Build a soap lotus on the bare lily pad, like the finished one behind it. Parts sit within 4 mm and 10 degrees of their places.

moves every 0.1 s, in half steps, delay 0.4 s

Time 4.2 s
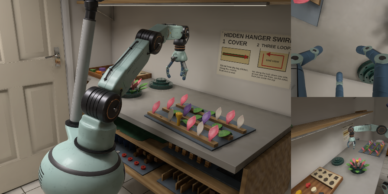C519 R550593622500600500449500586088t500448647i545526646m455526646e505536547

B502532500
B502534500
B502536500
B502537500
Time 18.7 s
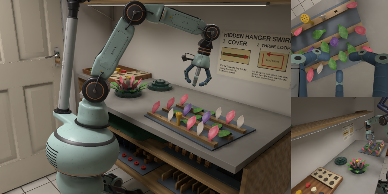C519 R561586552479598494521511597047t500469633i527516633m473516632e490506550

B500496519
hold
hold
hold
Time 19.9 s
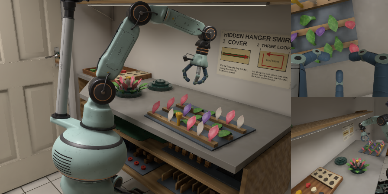C519 R563590565480598491506510599047t500469633i527516633m473516632e493507552

R494544497501500499500
R496528498
R496516498
hold
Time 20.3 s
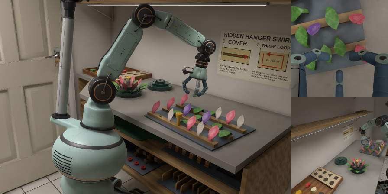C519 R563606564481598491507510599047t500469633i527516633m473516632e497509553

R500502500
hold
R500500500
R499502501
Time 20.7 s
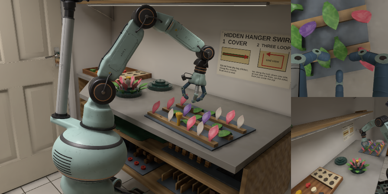C519 R562612563481598492507510599047t500469633i527516633m473516632e499510554

R496514501497498500500
R492526500494498500500
R492528500
R494526497
R497522497
R496518498
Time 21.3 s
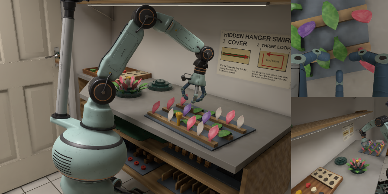C519 R562613563481598491506511599047t500469633i527516633m473516632e499510554

R497514500
R499508499
hold
R500500500
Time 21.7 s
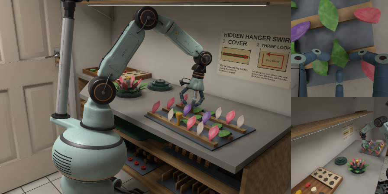C519 R561619563481598489506512599047t500469633i527516633m473516632e500512555

Rt500505500i495497500m505497500
Rt500511500i490495500m510494500
Rt500507500i494497500m509495500
Rt500501499i498499499m501500500
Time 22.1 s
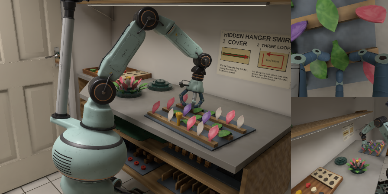C519 R560621563481598489506512599047t500469633i527516633m473516632e501512555

Rt500503497i495496496m503499497
Rt500504497i495496496m504498496
hold
R500498500
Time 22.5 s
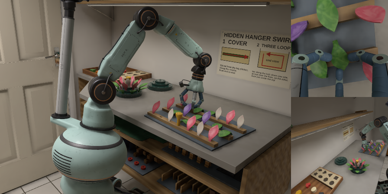C519 R560621563481598489506512599039t500473634i524515634m477513634e501512555

R500492500m505498497
R500484500
R500476500
R500470500
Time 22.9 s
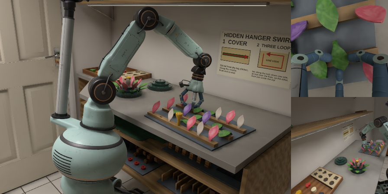C519 R560621563481598489506512599039t500473633i524514633m477513632e501512555

R500470500
R500482500
R500494500
hold
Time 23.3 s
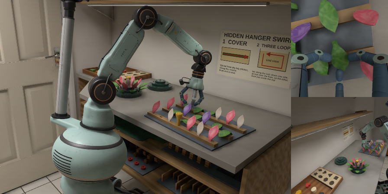C519 R560616563481598489506512599039t500473633i525514633m477513632e498510555

hold
R500486500
R499472501
R500462508499500499500
R499458520499502499500
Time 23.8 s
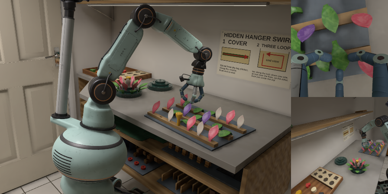C519 R560614563481598489506512599039t500473633i525514633m477513632e497510554

R495464542500506497500i493496496m504498498
R492474565500512494500
R489480589499522487500
R486484606498532480500
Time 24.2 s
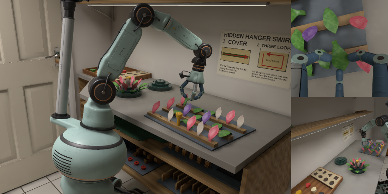C519 R560607564482598489506513599039t500473633i525514633m477513632e494508554

R485488611501540477500
R487490610502544476500
R487490607504546475500
R487490607507546475500
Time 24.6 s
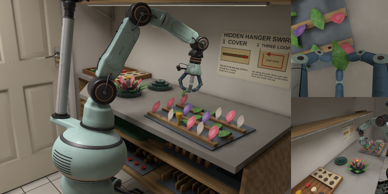C519 R559602577486598490517513598039t500473633i525514633m477513632e492507557

R486490606508546476500
R486492606511546476500
R487492607514546477500
R488490609514546477500
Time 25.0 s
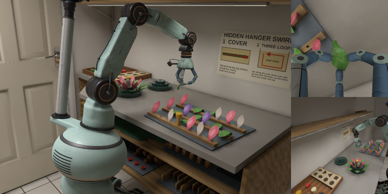C519 R556599601501600491549507587039t500473633i525514633m477513632e487507562

R487490607515544478500
R486490608516542479500
R489494606513532482500
R490498599510522488500
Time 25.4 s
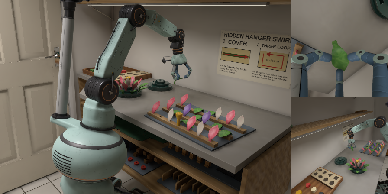C519 R554597625517598495575490565039t500473633i525514633m477513632e485509569

R490504577507514493500
R492510551504506496500m504499499
R497520527
R501526513
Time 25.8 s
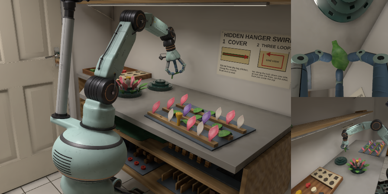C519 R552595649531595497588473539039t500473633i525514633m477513632e485516580

R500524506
R501516501
R500508500
hold
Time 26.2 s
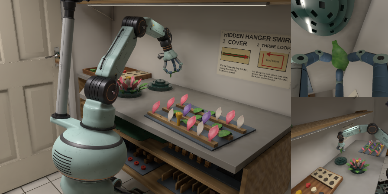C519 R550597662534594498589468532039t500473633i525514633m477513632e487522588

hold
hold
R499510499
R499520499500498500500
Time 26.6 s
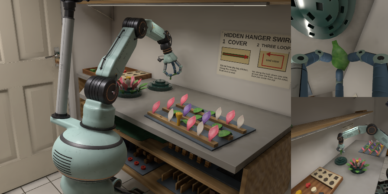C519 R550601662534594498589468532039t500473633i525514633m476513632e487524590

R499528499
R497528497501498499500
R496522498
R497512500
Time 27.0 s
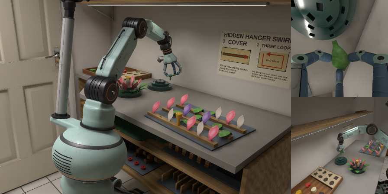C519 R550603662534594498589468532039t500473633i525514633m476513632e487524590

R500508500
hold
hold
hold
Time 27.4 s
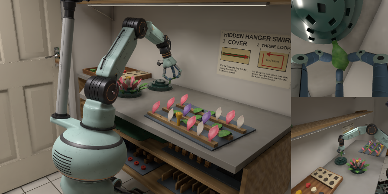C519 R550608662535594499589467533039t500473633i525514633m476513632e487524590

R500502500499498499500
R500506500
R500510500
R500510500
R501508499
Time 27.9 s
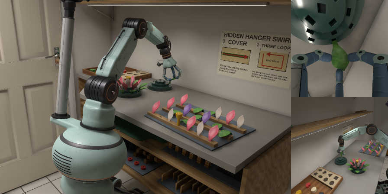C519 R550609662535594499589467533039t500473633i525514633m476513632e487524590

R504508499
R504508499
R501508499
R499508499
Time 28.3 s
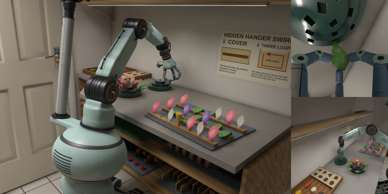C519 R550611662535594499588467534039t500473633i525514633m476513632e487524590

R497508500
R499510501
R500510500
R500510500
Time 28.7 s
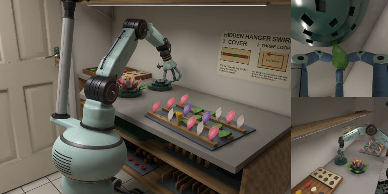C519 R550612662535594499588467534039t500473633i525514633m476513632e488525591

R500508500t500503499i492496496m505500498
R500506500
hold
hold
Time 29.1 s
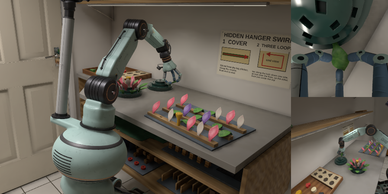C519 R550614662535594499588467534039t500473633i525514633m476514633e488525591

R500500500
hold
hold
hold
hold
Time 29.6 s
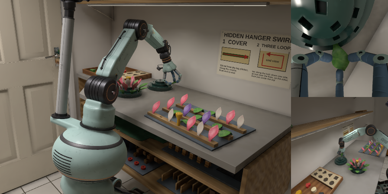C519 R550615662535594499588467534039t500474632i524515633m476514633e488526591

hold
Rt500501500i495497498m504499499
R501500501t500501500i499500500m501500500
Rt500498500i502501500m498501500
Rt500496500i504502500m496502500
Rt500496500i503502501
Rt500497500i502501500
Rt500498500
hold
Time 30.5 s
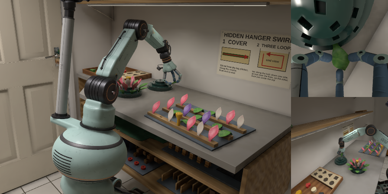C519 R550615662535594499588467534041t500473633i525515633m475515633e488526591

Rt500499500
Ri500499500
R500498500
R499496501
R496490501
R494482500
R492478500
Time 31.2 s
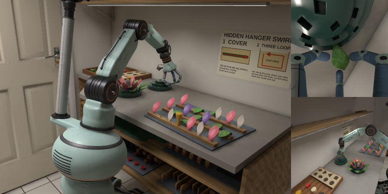C519 R550615662535594499588467534048t500468633i528516633m472516633e488526591

R492476500
R492476494
R494476484500502500500
R499476466500504500500
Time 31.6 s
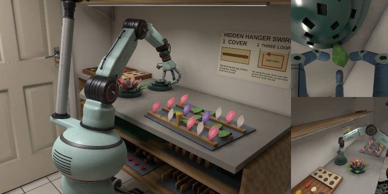C519 R549612662535594499588467534048t500468633i528516633m472516633e487525591

R507482445503506500500
R513486423507514502500
R520488400510524505500
R522490385514534506500
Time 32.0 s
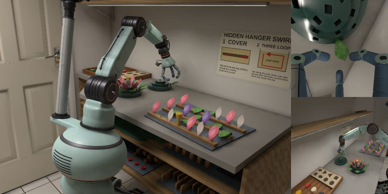C519 R548607660536593499588467533048t500468633i528516633m472516633e486522588

R523492381517542506500
R523492381518544508500
R525494379518546508500
R525496382515546508500
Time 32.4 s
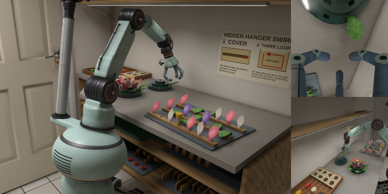C519 R551604641534594500593467519048t500468633i528516633m472516633e484513577

R525496382514546509500
R525496382514544509500
R523498383514544509500
R525498382514546509500
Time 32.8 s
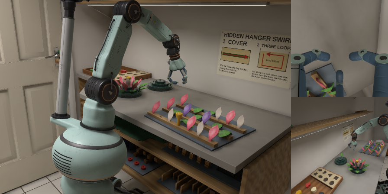C519 R556603614529596503594472482048t500468633i528516633m472516633e480504562

R525498385512546508500
R526498384511546509500
R523500383512546510500
R525502382512546510500
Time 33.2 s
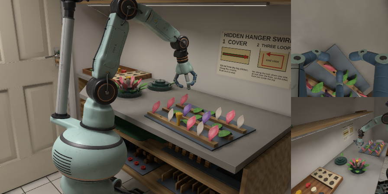C519 R561602588524597506584483448048t500468633i528516633m472516633e476501553

R525502385509544510500
R526500384509546510500
R525502382508546512500
R525504382508546512500
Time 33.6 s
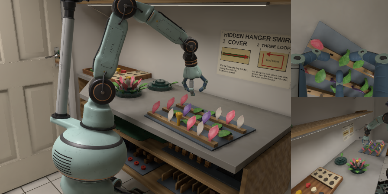C519 R566602563519598509561495421048t500468633i528516633m472516633e477500549

R525506382507544510500
R526506384507540510500
R524508391504530507500
R519514406501520504500
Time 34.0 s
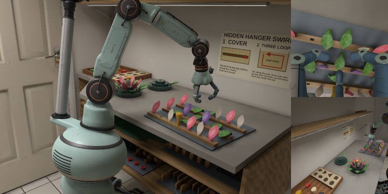C519 R571602537514598511531506405048t500468633i528516633m472516633e484501544

R514516435500510503500
R512522459
R508528479
R506530495
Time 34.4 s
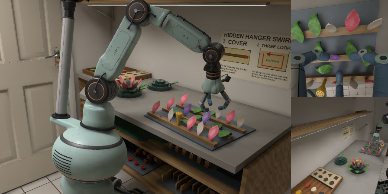C519 R576604512511599513504513401048t500468633i528516633m472516633e495505535

R503524500
R501514501500502500500
hold
hold
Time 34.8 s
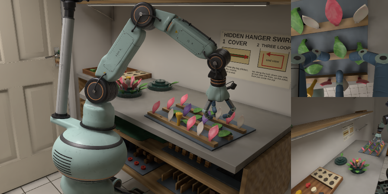C519 R578609504510599513501513401048t500468633i528516633m472516633e501508530

R501516504
R503534506497500500500
R503536506
R501528504499500501500
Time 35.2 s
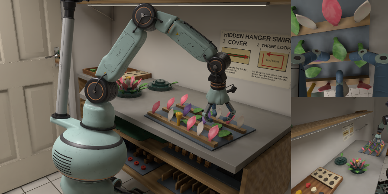C519 R579611504510599513500513401048t500468633i528516633m472516633e502509529

R503522503
R503518503
R501512501
R500508500
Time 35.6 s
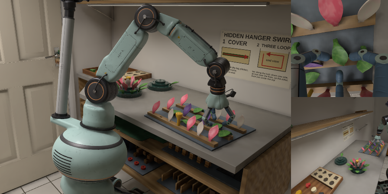C519 R579618505510599511500511401048t500468633i528516633m472516633e504511530

hold
hold
Rt500505500i495497500m505497500
Rt500511500i490494500m510494500
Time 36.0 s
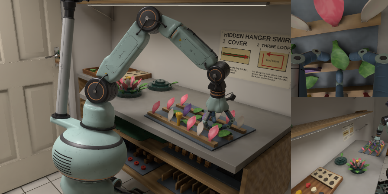C519 R579621506510599511500511401048t500468633i528516633m472516633e506512529

Ri493496500
Rt500502499i498499498m501500499
Rt500503497i495497495m504498496
Rt500504496i494496495
Ri494496497m505498497
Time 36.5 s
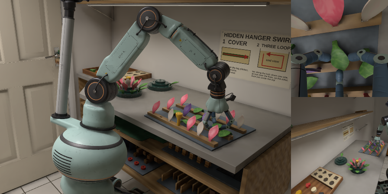C519 R579621506510599511500511401040t500473634i525514634m476514634e506512529

R500496500t500505498
R500490500m506498497
R500484500
R500478500
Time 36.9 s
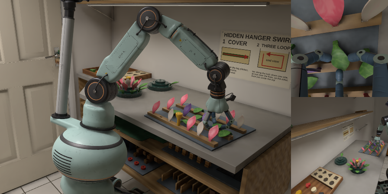C519 R579621506510599511500511401040t500473633i525514632m476514633e506512529

R500470500
R500468500
R500480500
hold
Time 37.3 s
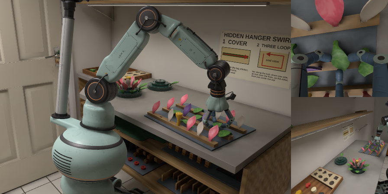C519 R579619506510599511500511401040t500473633i525514632m476514633e506512529

hold
R500488500
R498472504
R494464514
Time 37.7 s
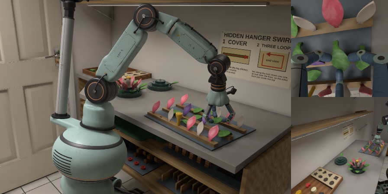C519 R579614506510599511500511401040t500473633i525514632m476514633e503510530

R489462526
R478466550499498501500
R467470574497498503500
R459474595494496505500
